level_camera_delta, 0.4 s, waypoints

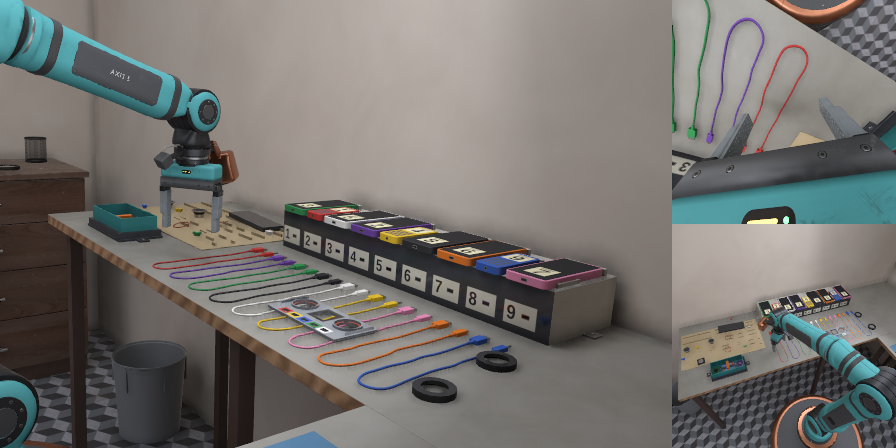R -275 284 1330, -1 100 0, -97 -1 23, 94. Camera 360, 1 20 98, 100 -5 0

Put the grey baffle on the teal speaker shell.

R604508378500460500500
